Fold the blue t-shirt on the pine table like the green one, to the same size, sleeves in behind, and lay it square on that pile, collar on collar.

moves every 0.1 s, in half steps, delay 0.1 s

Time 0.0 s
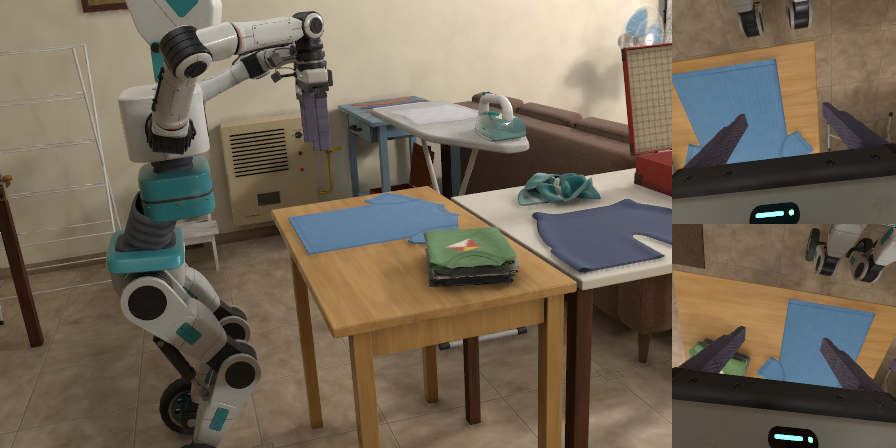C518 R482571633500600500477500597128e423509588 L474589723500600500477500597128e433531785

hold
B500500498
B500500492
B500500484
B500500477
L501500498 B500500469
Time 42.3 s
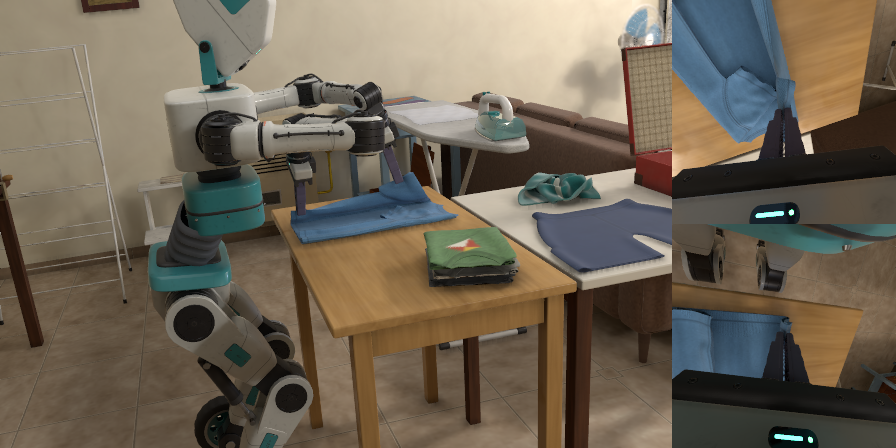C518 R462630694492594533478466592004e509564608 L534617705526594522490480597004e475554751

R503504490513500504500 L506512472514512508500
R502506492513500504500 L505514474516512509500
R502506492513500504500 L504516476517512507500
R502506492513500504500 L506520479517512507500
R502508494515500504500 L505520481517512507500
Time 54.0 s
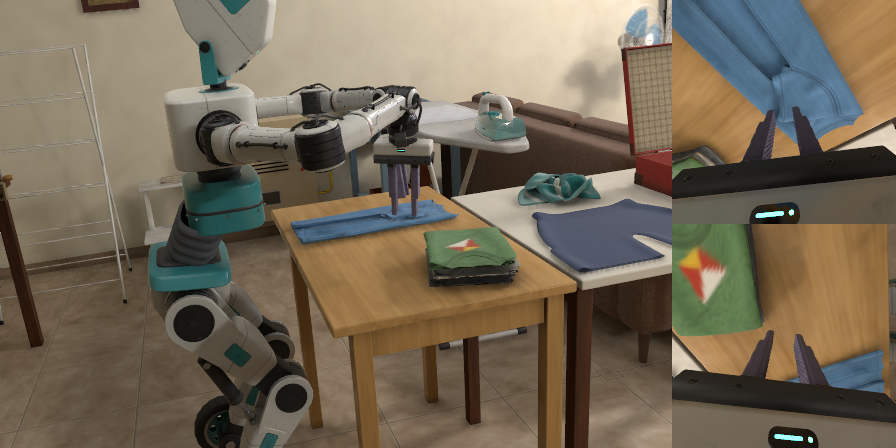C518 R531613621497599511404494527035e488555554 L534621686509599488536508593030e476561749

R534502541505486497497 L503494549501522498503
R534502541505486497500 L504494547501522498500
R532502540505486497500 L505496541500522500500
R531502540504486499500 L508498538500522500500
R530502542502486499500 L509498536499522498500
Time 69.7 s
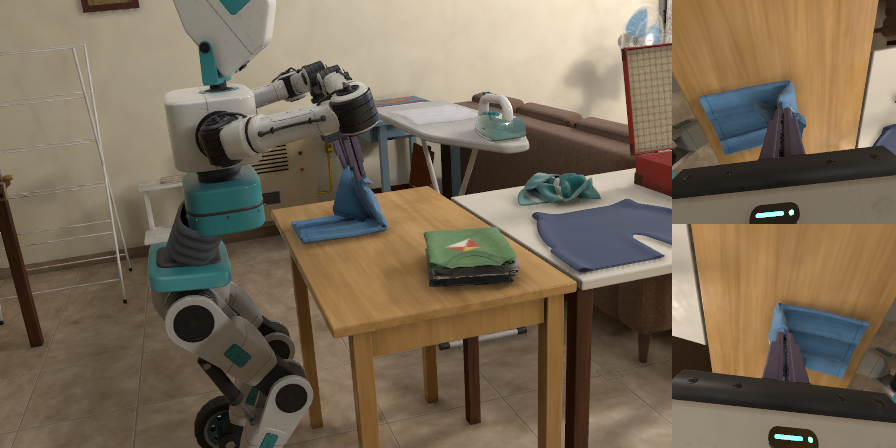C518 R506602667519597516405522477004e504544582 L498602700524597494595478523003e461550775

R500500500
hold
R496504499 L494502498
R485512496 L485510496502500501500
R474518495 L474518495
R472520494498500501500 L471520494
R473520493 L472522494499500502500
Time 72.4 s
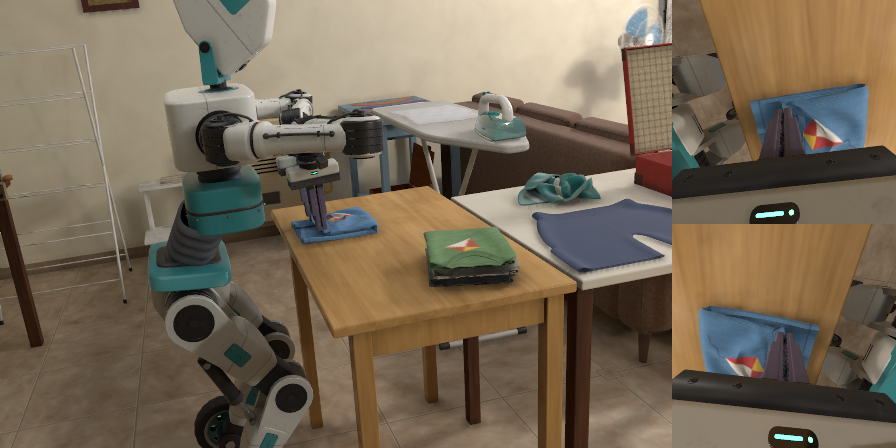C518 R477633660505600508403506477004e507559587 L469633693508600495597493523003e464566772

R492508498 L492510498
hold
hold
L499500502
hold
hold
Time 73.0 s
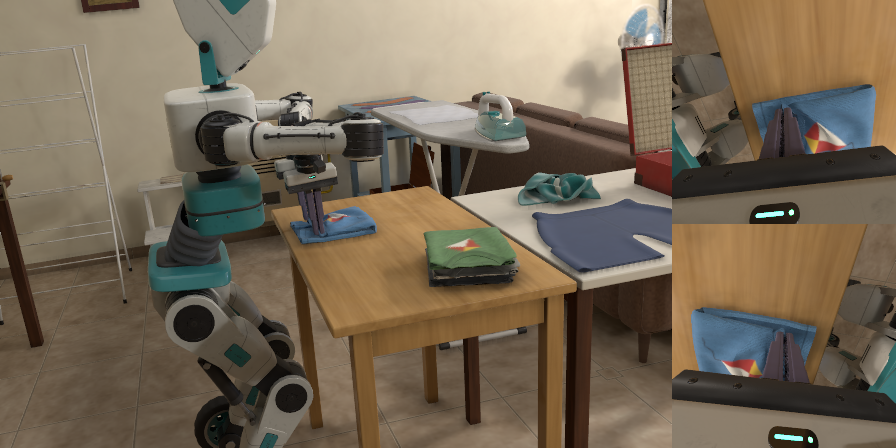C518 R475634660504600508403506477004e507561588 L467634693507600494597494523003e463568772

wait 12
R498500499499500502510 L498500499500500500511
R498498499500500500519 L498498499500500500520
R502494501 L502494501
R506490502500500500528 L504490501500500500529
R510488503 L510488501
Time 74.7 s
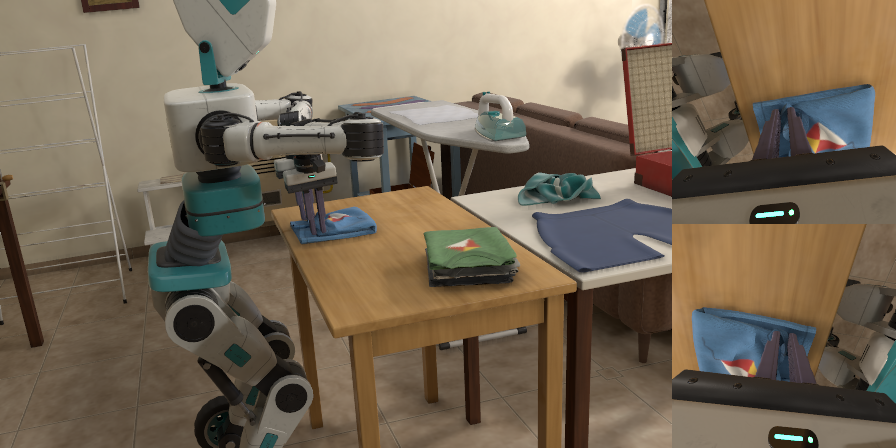C518 R475634660504600508403506477023e507560588 L467634693507600494597494523023e463568772

R512488503500500500508 L512488501499500502508
R509488505499500502500 L510488503
R509488505499500504507 L510488501499500504507
R509488505499500504500 L513488499
R510490507499500504507 L513490497499500504507
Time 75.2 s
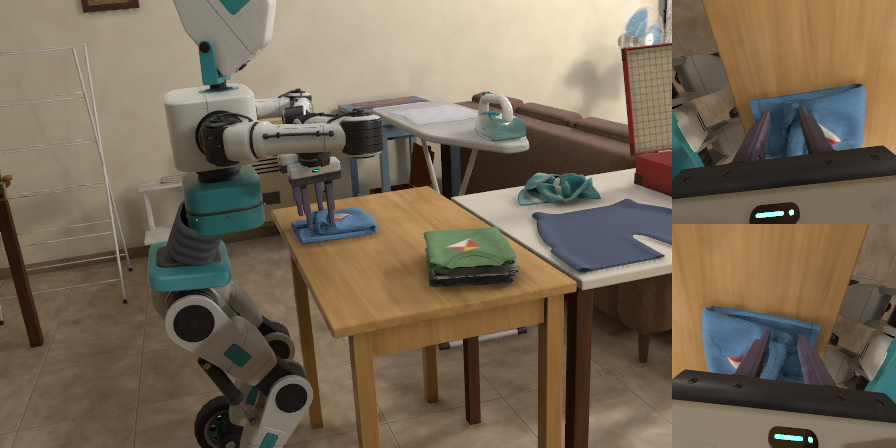C518 R478630661502600508403504477047e507558587 L470630693505600494597497523047e463566772

R510490509498500506500 L511490497499500504500
R508492508 L511490497499500504500
R505494505499500502500
hold
R500500500
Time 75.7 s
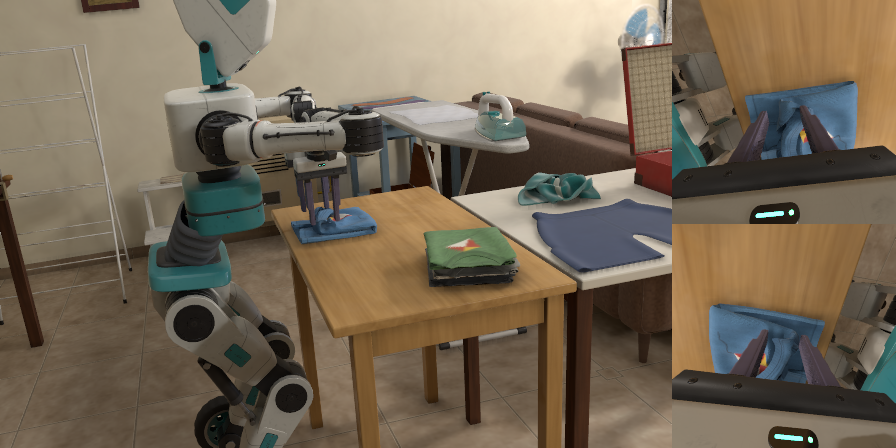C518 R480628663498600507403500477054e507558588 L473628692502600493597500523054e464564772

hold
hold
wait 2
R502496501499500510506 L516496502497500510506
R501492502499500518511 L530490504493500519511
R503492503498500522500e498500493 L532492505492500523500e497502503
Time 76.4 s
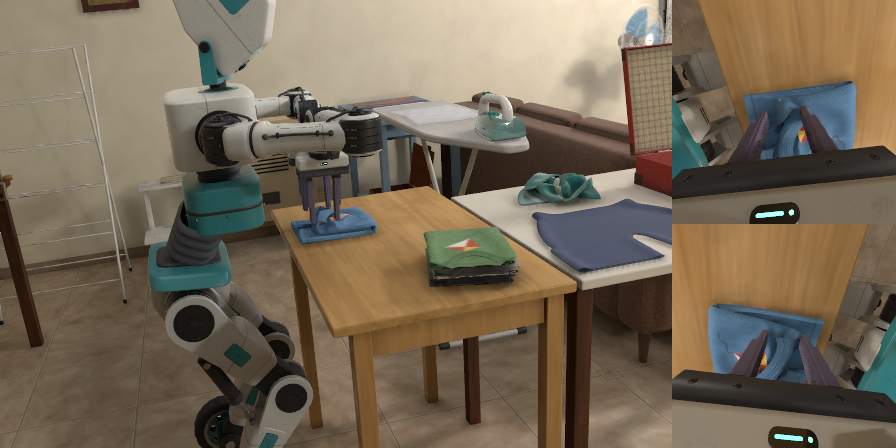C518 R480627663491599506403493477054e507558586 L476627693495599490597507523054e463565773

R501494502498500522516 L526496503492500521516e500504500
R500498500498500522500 L520498503492498521500
R500500500498502522500 L512500501493498519500
R500504500 L506504500495500511500
R500512500499500504500 L502510501
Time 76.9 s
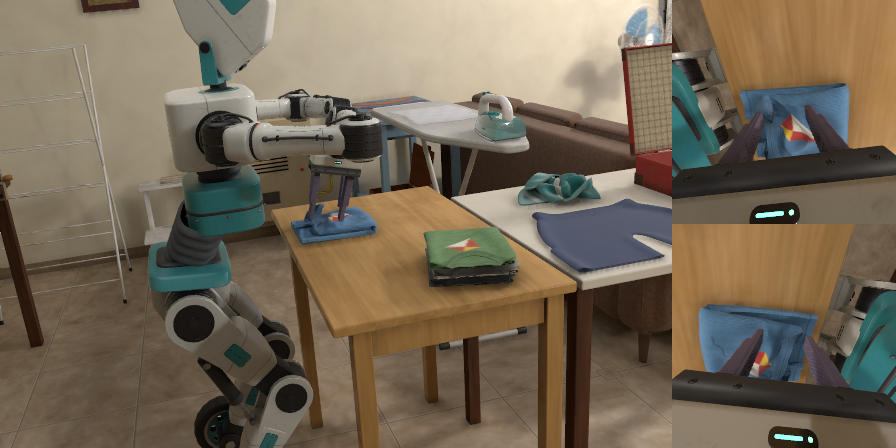C518 R480626663473596505406474478070e506561585 L481627694477596484594526522070e463567772

R498518499 L500518500
R498520499 L500522500
R498518499 L498518499
R498514499 L496514501501500498497
R498510499501500498497 L494510500500500500509
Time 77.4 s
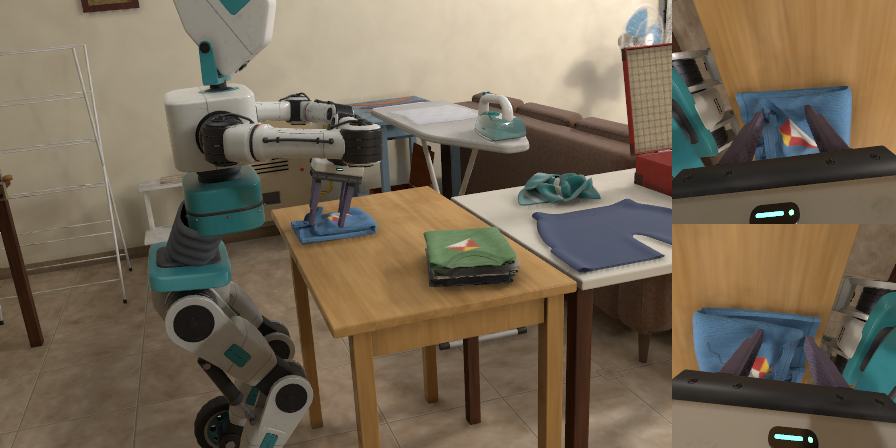C518 R480631663472596504406474477070e506563586 L480631694478596484594526522070e463570772

R496506499 L492504498500500500507
R494502498 L488502497
R492500498500500500506 L485502496500500500506
R490500499500500500490 L481500495500500500490
R490502499499500502497 L477500494500500500490
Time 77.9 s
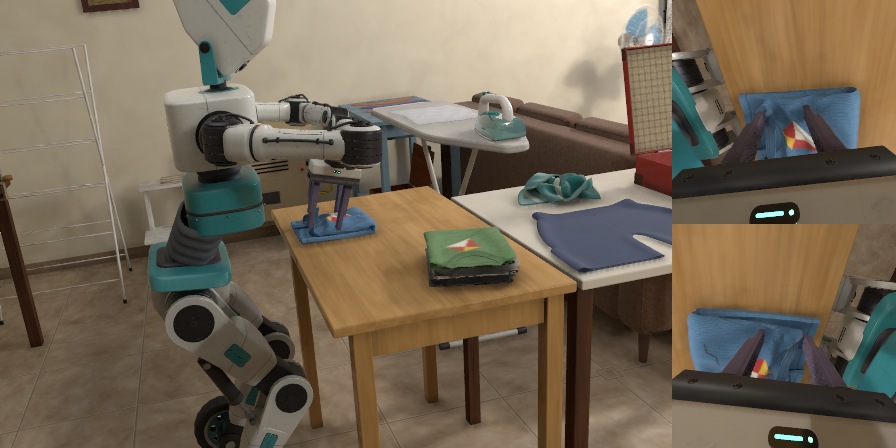C518 R478632663473596504406475478057e506564585 L477632693478596484594526522057e462570773

R490502497499500502509 L474500495500500500508
R488500497500500500507 L474502495499500502509
R488500497 L477502494
R488502497500500500496 L479502494500500500505
R487502496 L479502494
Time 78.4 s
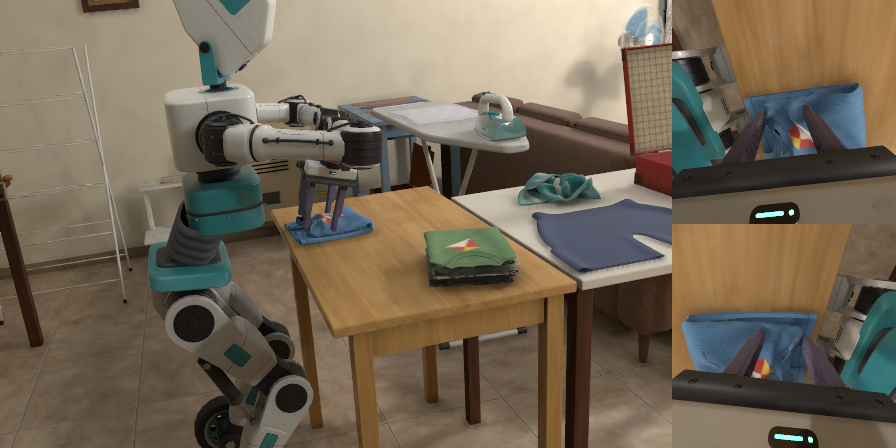C518 R475632662473596504406474478062e506564585 L471632691477596484594526522065e462571773

R487500496 L479500494499500502497
R486500498 L481500495
R484502498499500502496 L481502495499500502497
R482502497 L481502495
R483502495500500500497 L481502495e503492497
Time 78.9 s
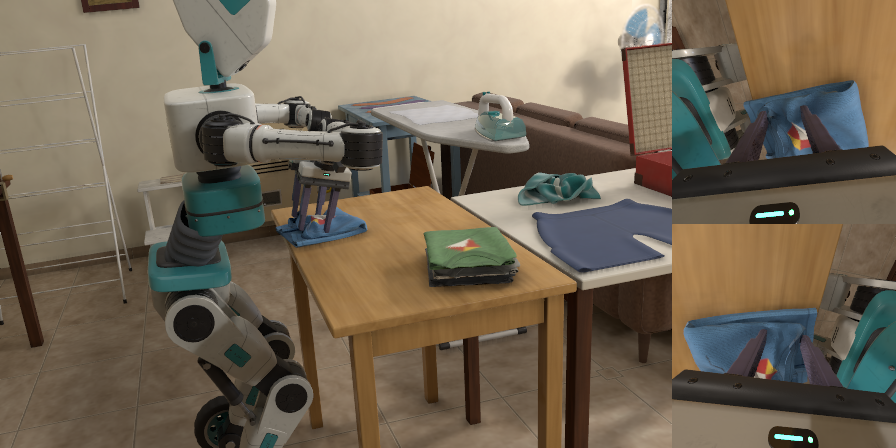C518 R471633661472596504406473478058e506564585 L465633690477596483594527522056e461572773

R483500495 L479502494e503492497
R482500497499500502497 L481500495500500500497e501502498
R482502497 L481500495499500502500
R481502495 L481502495499500502497
R481502495 L481502495
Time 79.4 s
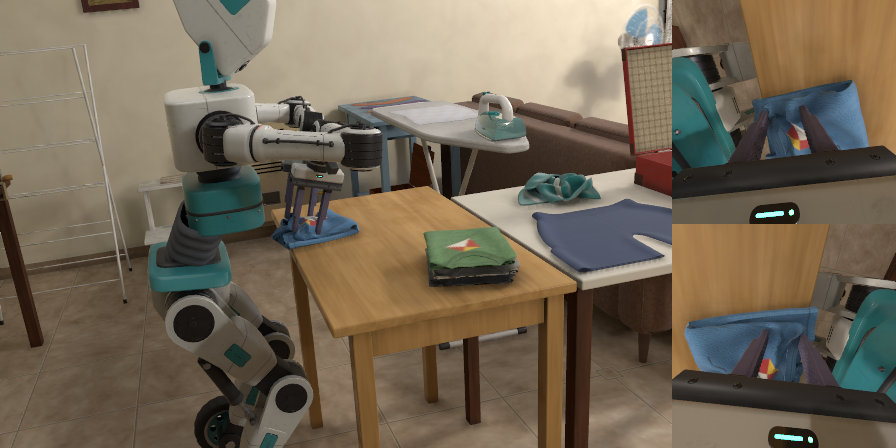C518 R466633660471596504406473478052e506565585 L459633688476596483594527522050e462572773

R480502497500500500497 L481502495499500502497
R480502497 L479502494
R481502495499500502497 L477502494500500500497
R477502494e501494504 L477502494
R477502494500500500497e501496504 L476502496500500500497
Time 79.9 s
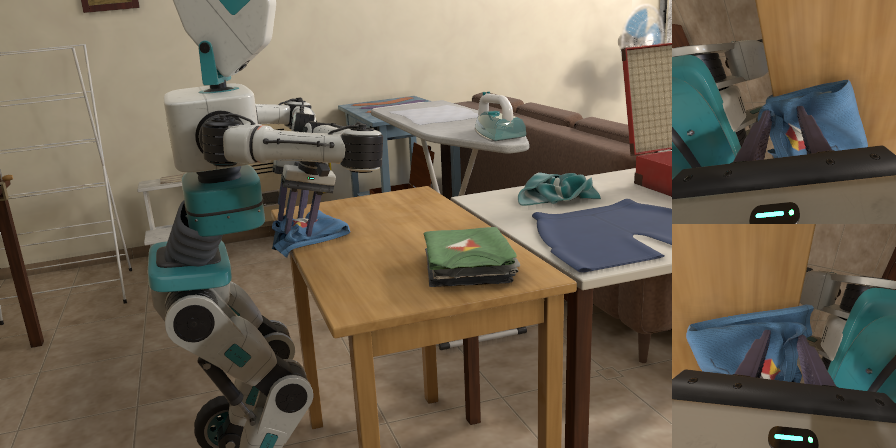C518 R461633659471596504406472478046e506566586 L454633687476596483594527523044e462573773

R479502494e501500504 L478502496
R480502497500500500497e502506501 L481502495500500500497
R486502498e501504502 L487502496
R492500498 L492502498
R497496497501500496500 L498496501501500498500
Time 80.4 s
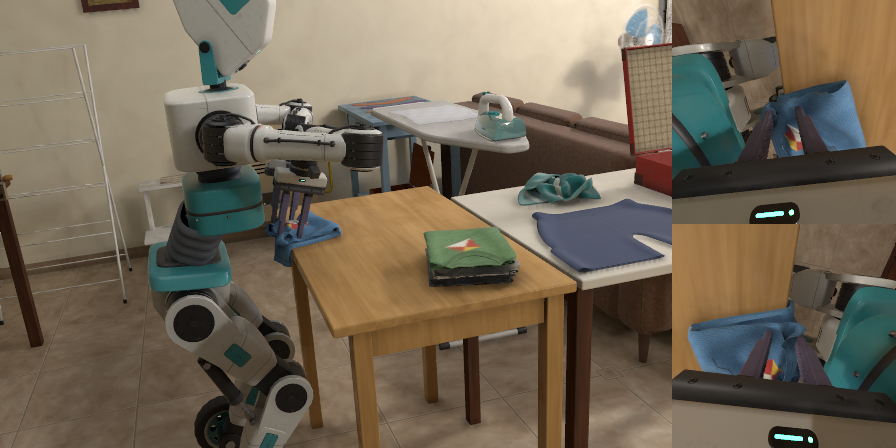C518 R456634658471596504406473478040e506566587 L449634685477596483594527523038e462573772

R502488499502500494500 L501488502502502494500
R509480498502500492500 L507480506502500492500
R515472498503500490500 L512472510503500490503
R519466497503500490500 L515466513503500490500
R521464498502500492500 L518464511502500492500
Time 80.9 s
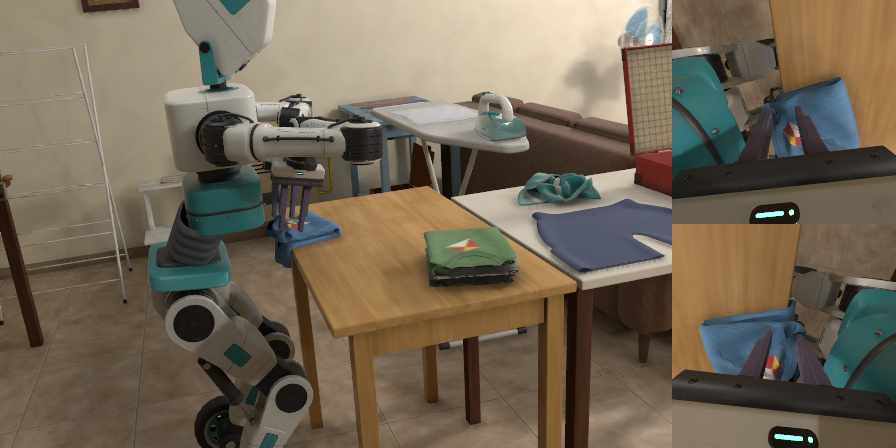C518 R458629657478597506405480477040e507562586 L450629687483597485595520523038e463570772

R513478497 L510478507
hold
hold
hold
L500500500
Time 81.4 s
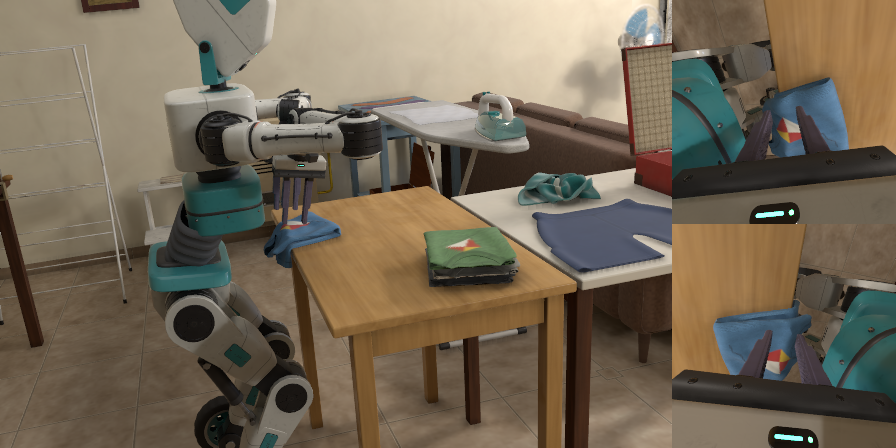C518 R460625657481598506404483477040e506558585 L452625688485598486596518523041e463566773

R500500500
hold
hold
hold
hold
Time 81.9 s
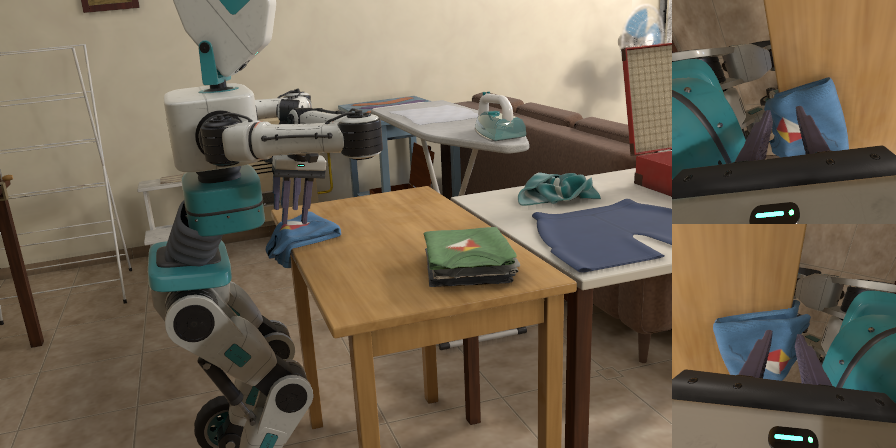C518 R460625657481598506404482477040e506558585 L452625688485598486596518523041e463566773

hold
hold
hold
hold
hold
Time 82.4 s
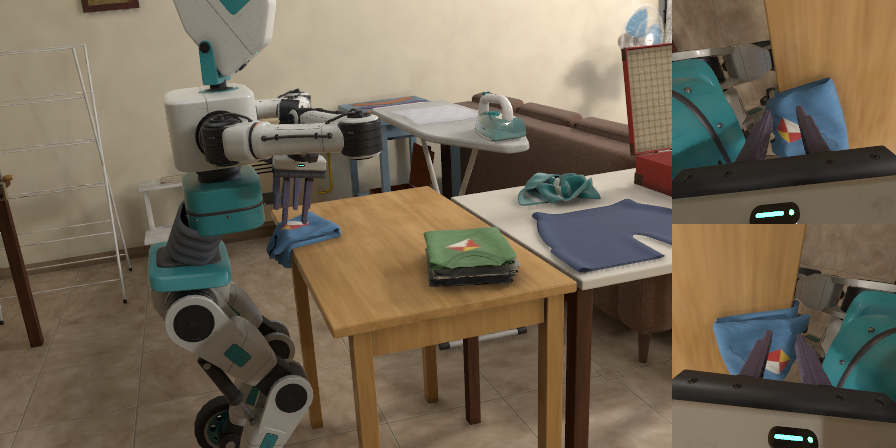C518 R460625657481598506404482477040e506558585 L452625688485598486596518523041e463566773

hold
hold
hold
hold
hold
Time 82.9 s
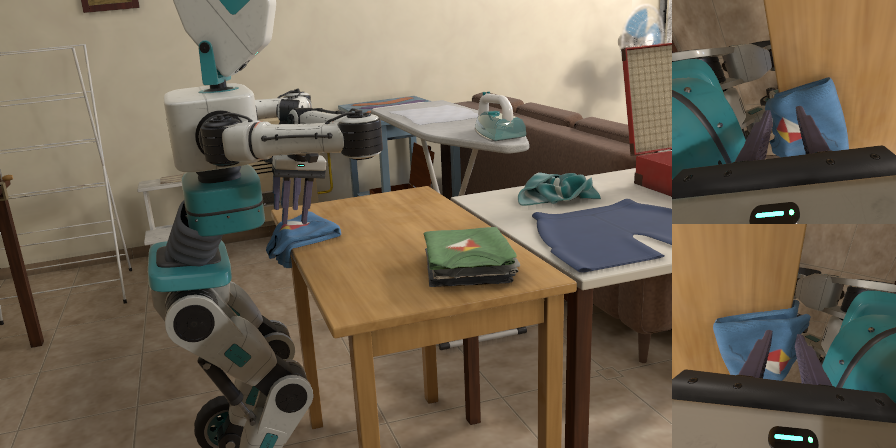C518 R460625657481598506404482477040e506558585 L452625688485598486596518523041e463566773

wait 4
R526500509499494496496 L519502507501494496494
R552502521500488492491 L536502512504488493490
R556504524503486490500 L539504515505486491500
R549506518503486490486 L534504512505488491485
R541506516501486490500 L526506509505488491500
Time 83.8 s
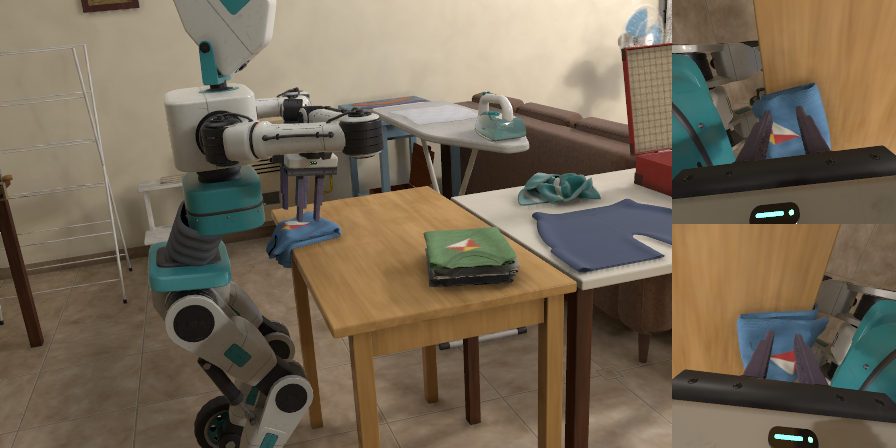C518 R471625661486599506406489467026e507558587 L460625691493599488594511532026e462565774

R533508515501486490500 L523508508505488491500
R526514511502490492500 L516514509504488493500
R522522510504494493496 L511520505502492494496
R515526506504494493500 L507526504502494494500
R509526505502494494500e501504504 L505528504504494495500
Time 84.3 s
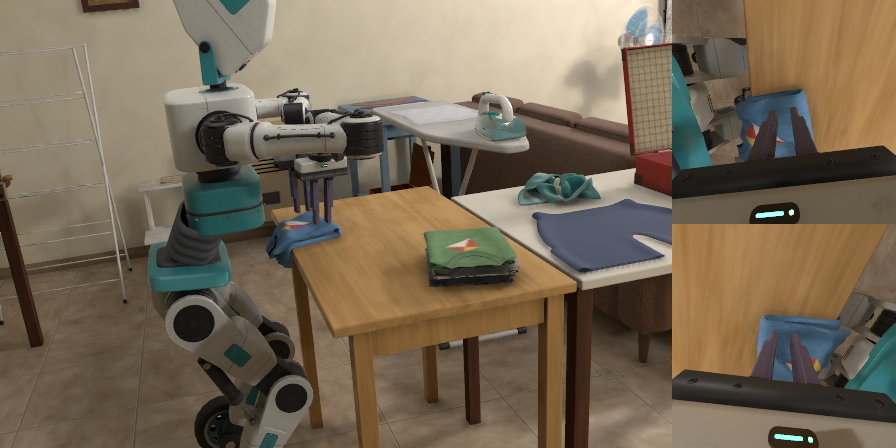C518 R478630664493600507409496458022e507560588 L465630693500600490591504541022e461566775

R505522504501496496500 L504524501504496495500e504508493
R502518501501498496500 L502520501e501504496
R500516500 L500516500e499506496
R498516499499500498500 L500514500502500501500e503506497
R500512500 L500512500
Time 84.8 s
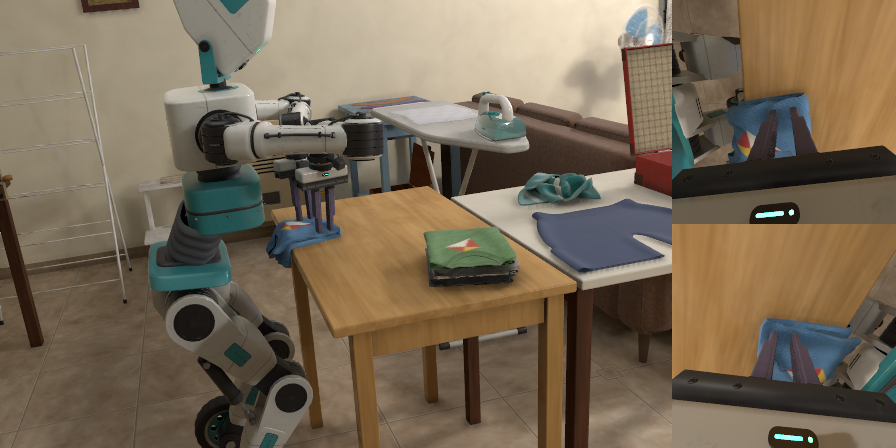C518 R479636665496600507410499457022e507561590 L465636693503600493590501543022e462568773

R500510500 L500510500502500499500
hold
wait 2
L500502500
R502504499 L502504501
hold
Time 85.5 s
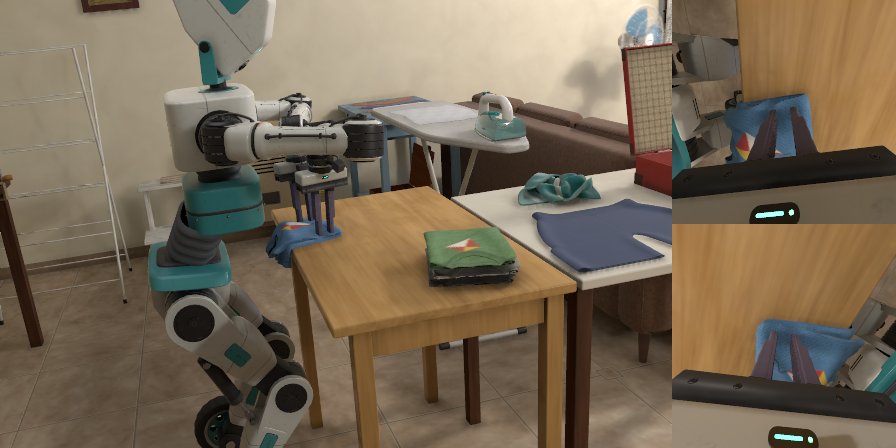C518 R479637665496600507410500457022e507562590 L465637693503600494590500543022e463569772

R504504499 L504502501
R506504500501504498500 L506502502500502500500
R506504500499506498500 L510502503500504500500
R507504498498506499500 L512502501500506500500
R509502496 L515504500500506500500
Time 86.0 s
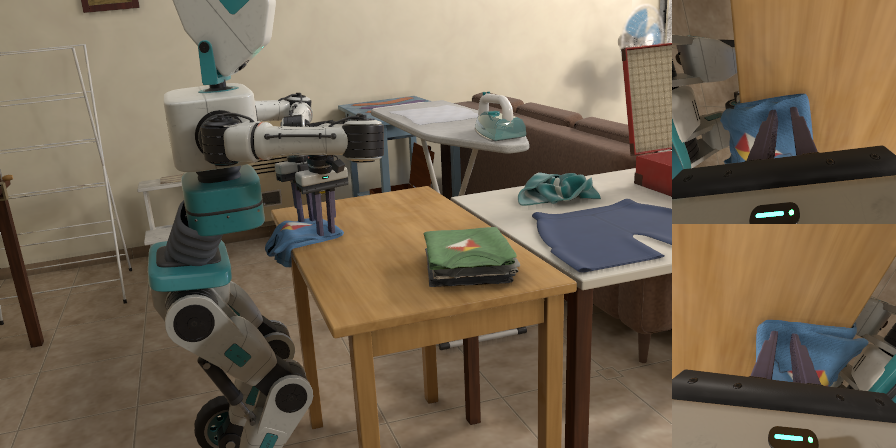C518 R480637664498600506409500459022e507562590 L467637693503600494592500540022e462569773

R511502497500506500500 L517502498500504500500
R511504497500506500500 L519502499500504500500
R512504495500506500500 L519502499500506500500
R512502495500506500500 L519502499498506499500
R512502495500506500500 L519502499498506499500
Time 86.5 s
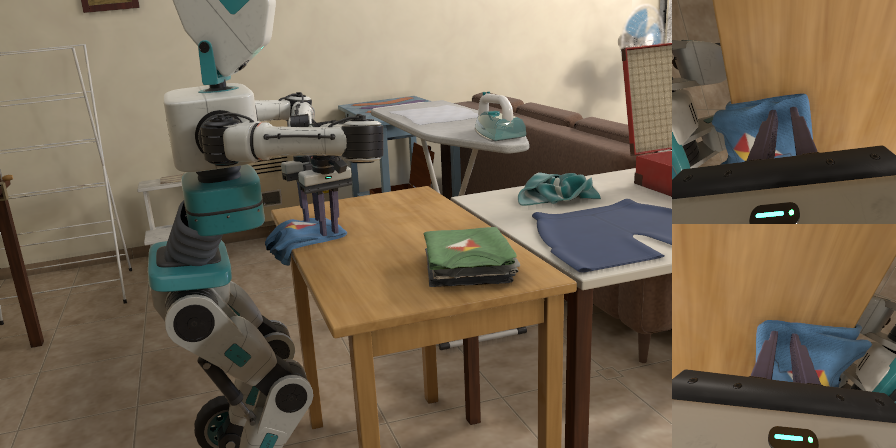C518 R483637664498600507407500464022e507562588 L471637693502600493593500536022e463568772

R512504495500506500500 L518502501500504500500
R511504497500506500500 L517502498501504498500
R511504497500506500500 L517502498501506498500
R509502496 L516504500500506500500
R510502494498504499500 L515502500500504500500
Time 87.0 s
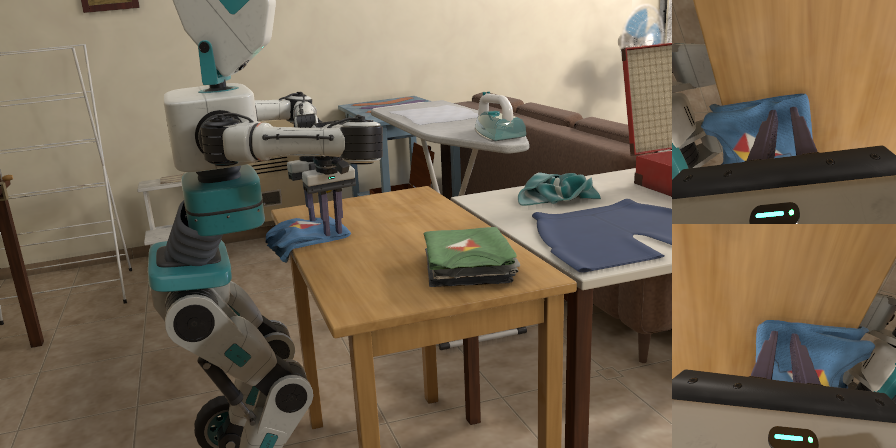C518 R485637663498600507405500468022e506562586 L475637693502600493595500531022e463568772

R510504494498506499500 L513502499
R507504496 L513502499500504500500
R507504496500504500500 L513502499
R507502496500504500500 L513504499501504498500
R507502496500504500500 L511504499501504498500
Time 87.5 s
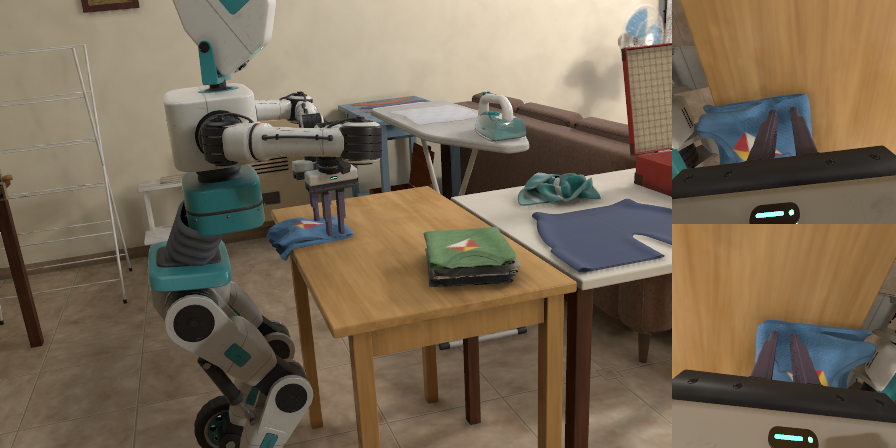C518 R486637662498600507404500472022e506562585 L478637693502600494596500528022e464568771

R507504496500504500500 L511502499500504500500
R507504496500504500500 L513502499500504500500
R507504496498506499500 L513502497500504500500
R507502496 L511502499500504500500
R507502496500504500500 L509504498498504499500
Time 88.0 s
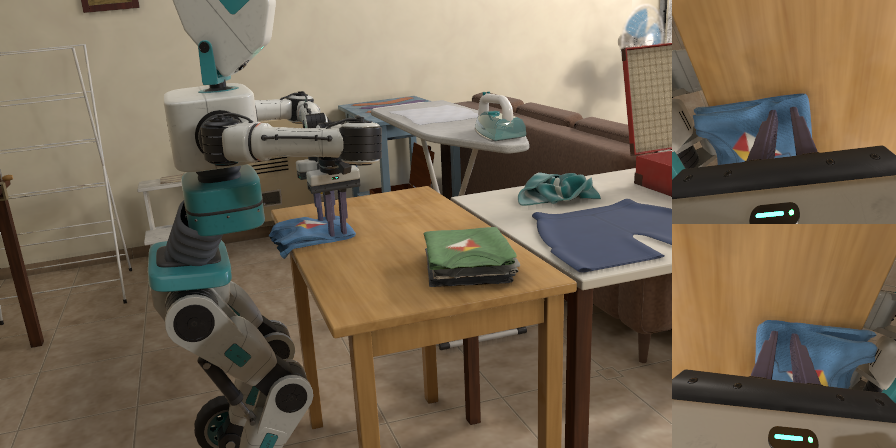C518 R488637661499600507403500475022e506562584 L480637692501600494597500524022e465568770

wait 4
L502502501
hold
hold
R499504498 L500504500
R495504496 L496502499
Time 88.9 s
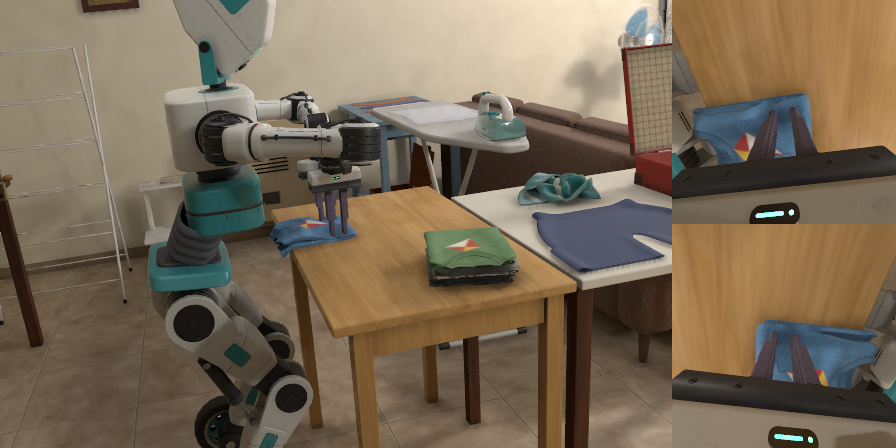C518 R488637661499600507403501476022e506562583 L481637692502600493597500523022e465568770

R493502496 L494502498
R493502496 L494502498
L494502498
R496502499 L494502498
R496494499 L496494501
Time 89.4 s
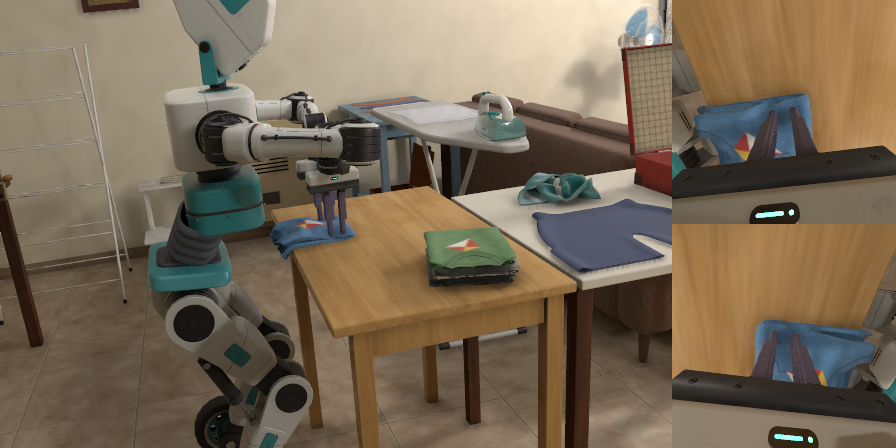C518 R487637660499600507403501477022e506562583 L480637692502600493597500523022e465568770

R498486499 L498486501
R500478500 L500478500498500499500
R500472500500500500504 L500470500496500499504
R502470501501500496500 L502470501498500493500
R508470502501500488507 L508472502501500488507
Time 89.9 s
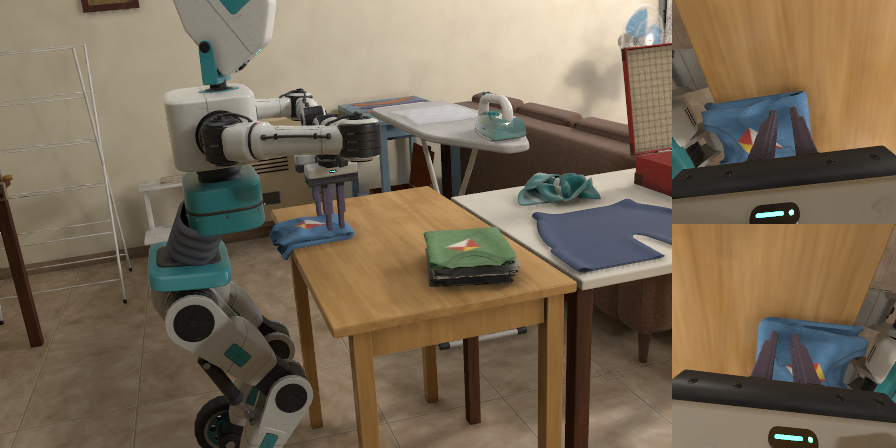C518 R487631660499600507403501477022e506559583 L480631692503600491597499523022e464566771

R513472504502500486500 L514472502502500486500
R519472505502500486504 L517472505500500485504
R526472505502500486500 L525470507500500485500
R529470508502500486504 L531470509502502486503
R535470508502500486500 L535470510502502486500e496476505
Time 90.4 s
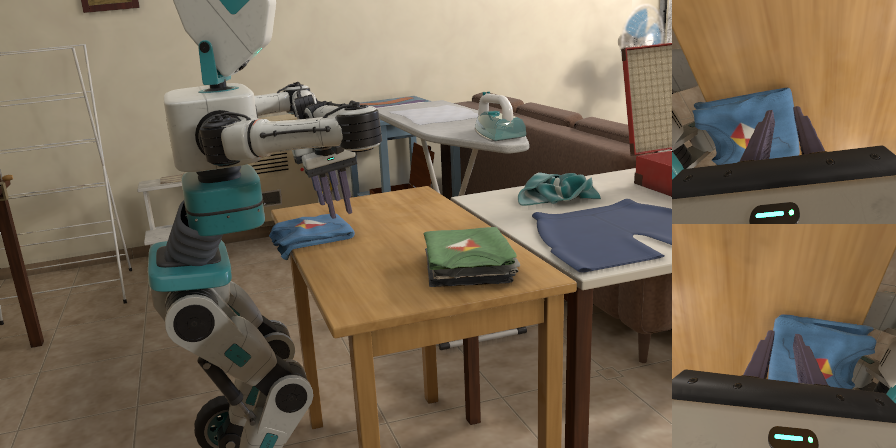C518 R492623662513599509404514477037e506554584 L485623693517598492596485523036e463561773

R541468509504500487503e498486499 L539470511502500486504e494476507
R545468510504500487500e496480499 L542468512500500485500
R543470510502500486500 L540470511500500485500
R525480507 L527480507
R508494502
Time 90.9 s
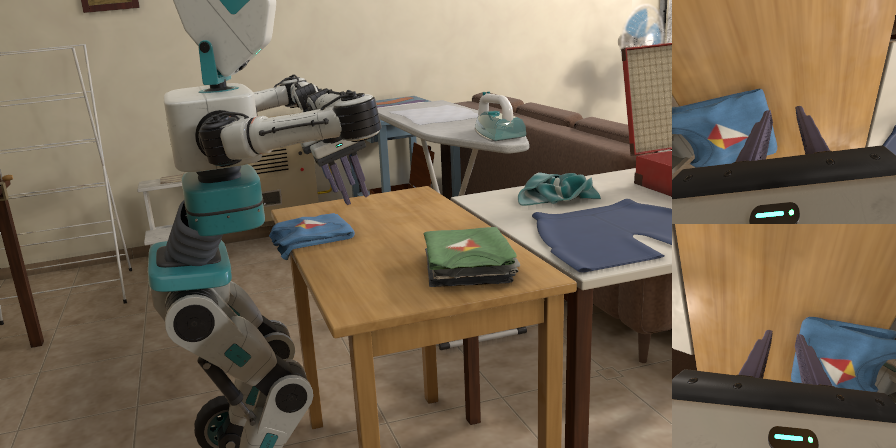C518 R503614664525596511406527477040e505548584 L495614696530595493594473522040e462555775

hold
hold
hold
hold
B497500500
B490500500
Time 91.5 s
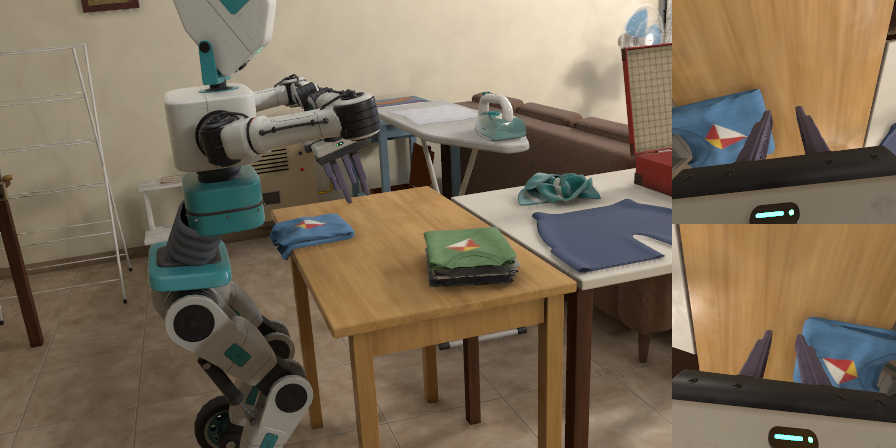C518 R503614664525596511406527477040e505548584 L496614696530595493594473522040e462555775

B479500500
B468500500
R498498499501500498500 B459500500
B451500500
B445500500
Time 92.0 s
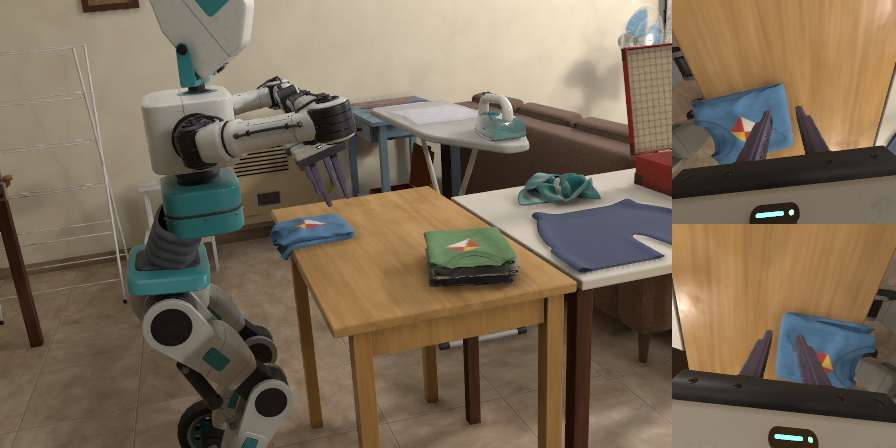C518 R488614660525596511407527477040e492548581 L480614692529595493594473522040e449555771

B440500500
B437500501
B435500501
B436500500
B439500500
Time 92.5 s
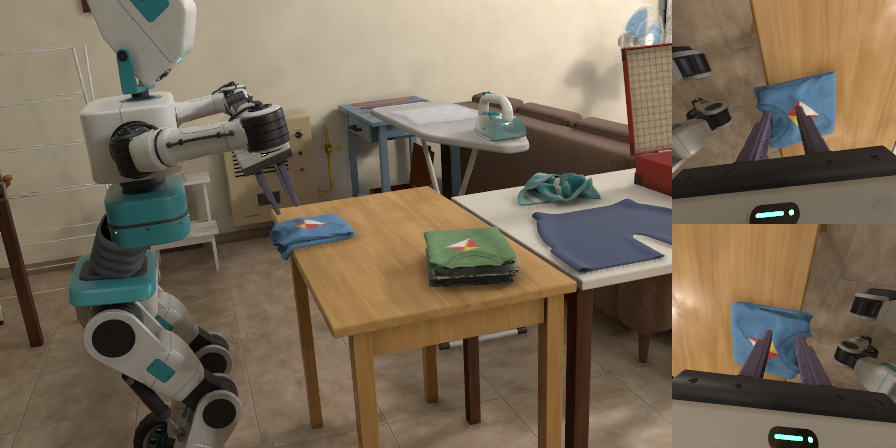C518 R450614651526596511407528477040e452548571 L442614683530595493593473523040e409555762

B444500500
B450500500
B457500500
B466500500
B476500500
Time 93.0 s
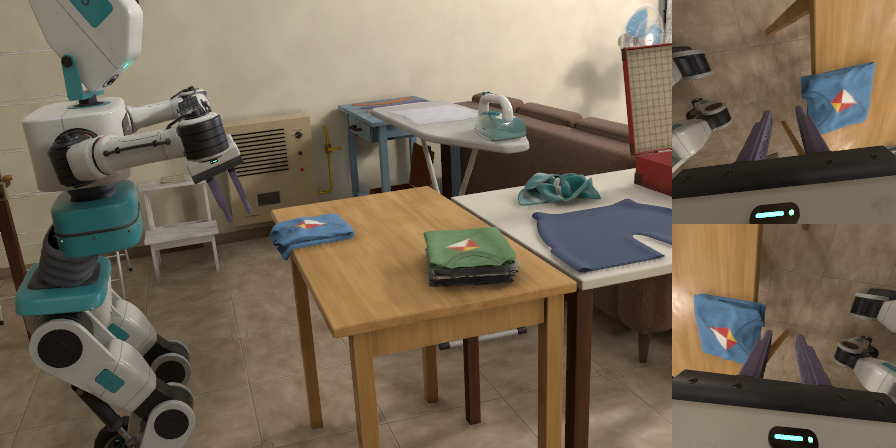C518 R424614645526596512407528477040e427548565 L417614676530595493593472523040e383555755

B486500500
hold
hold
hold
hold
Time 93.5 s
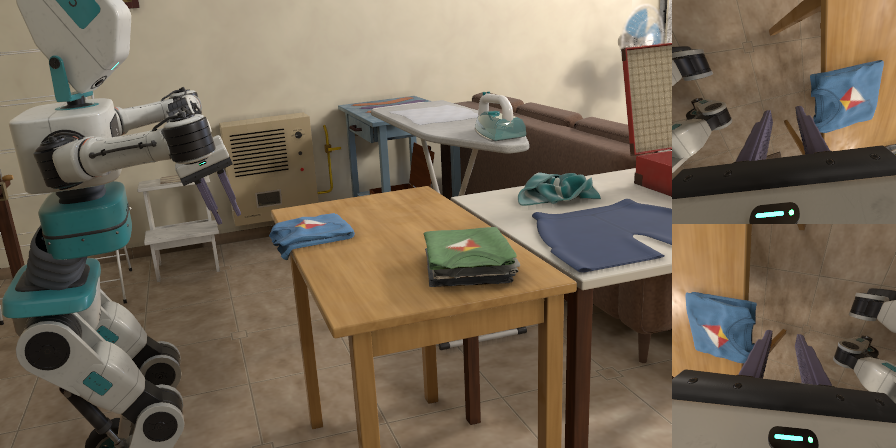C518 R422614644526596511407528477040e423548564 L414614676530595493594473523040e380555754

hold
R512504503503500490504 L512504503501500490503
R521506508503500480508 L521506506503500480507
R523508508504502478500 L523508508504502476500
R525508509504502476511 L525510509504502476511
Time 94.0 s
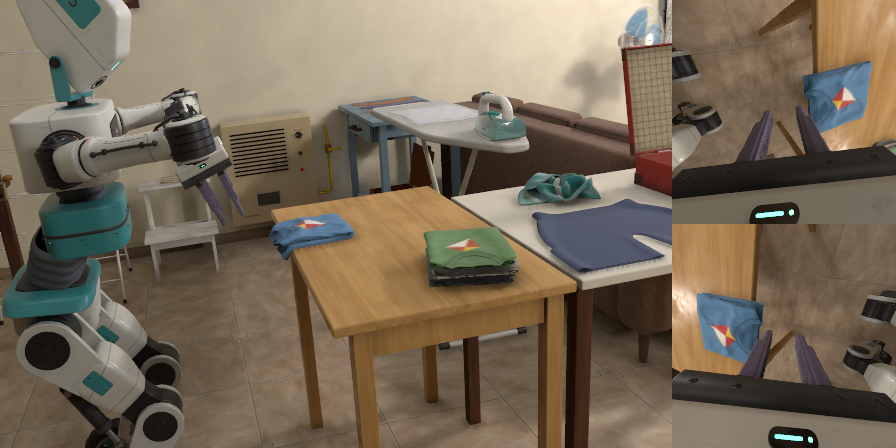C518 R424615645535593513410537478040e424549564 L417615677539592494590463522042e379556755

R523510508504500476500 L525510507504502478500
R523510506503502476504 L523510506504500478504
R521510506502502478500 L521510508504500476500
R521512508504500478504 L519510507503502476503
R519512505504500476500 L519512505502502478500
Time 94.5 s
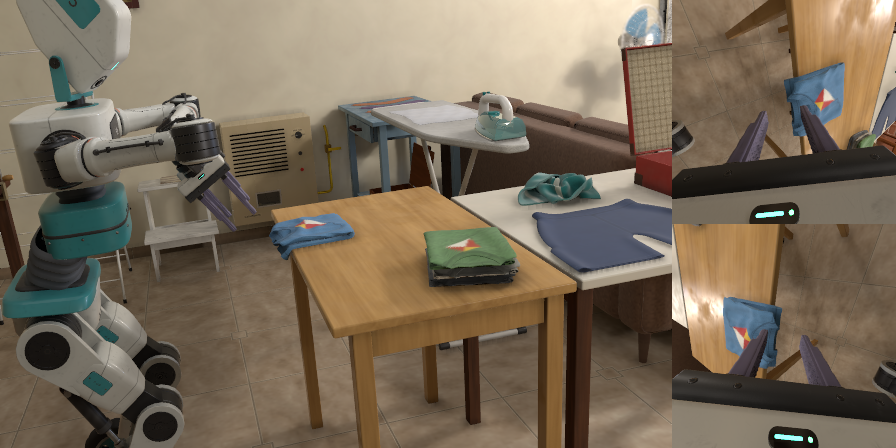C518 R431618647554582515420557481059e425551569 L423618679558581497580443519058e379559755

R517512505504502476503 L519512505504500478504
R517512505504502478500 L519512505504500476500
R517512507504500478504 L517512505504502476504
R517514505504500476500 L515514504504502478500
R515514504504502476504e507520529 L515514504504500478504
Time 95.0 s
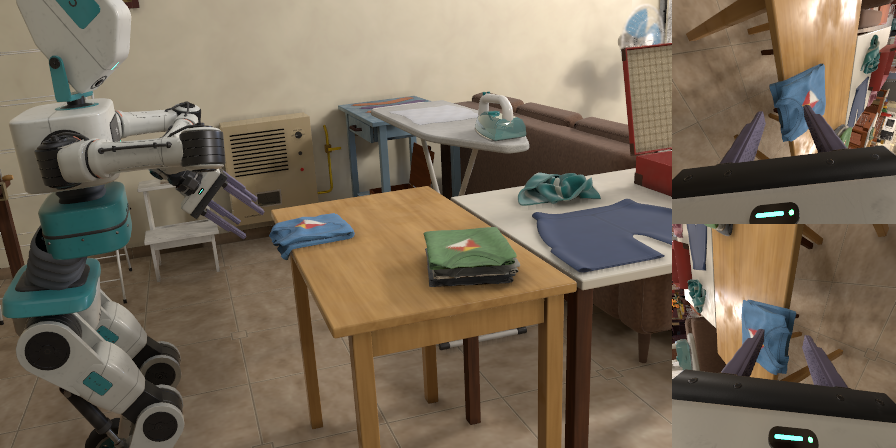C518 R436622649573566518436575484066e427557576 L429622680576565499564425515066e378567755

R513514504504502478500e504518532 L513514504504500478500e504516495
R512516503503502480505 L512516503504502478504e502522494
R512516503503502480500 L514516502504504478500
R513518504503502480504 L513516504504502478505
R514516502504502478500 L513516504504502478500
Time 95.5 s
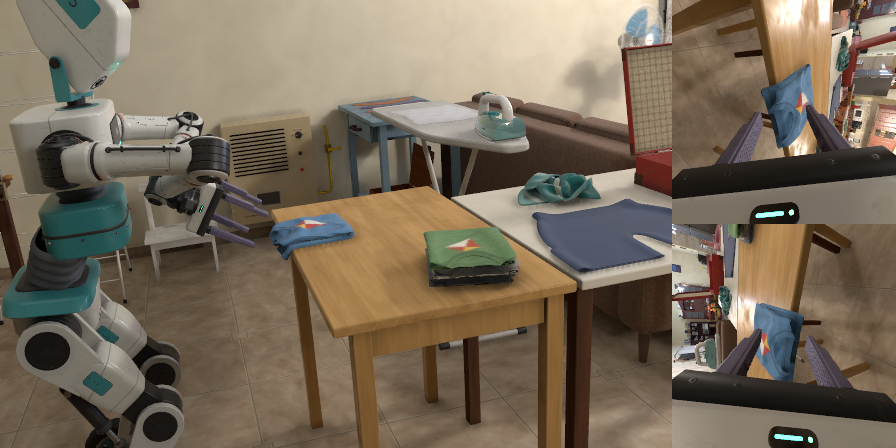C518 R439626650584551519451586488079e427563583 L432626681587550500549414512079e378572754

R512518501504502478504 L512520503503502480504
R510520503505502481500 L510520503503502480500
R510520503505502481505 L510520503506504479504
R510520503504502478500 L510520501506504479500
R510522503504502478504e489552511 L510522503503502480504
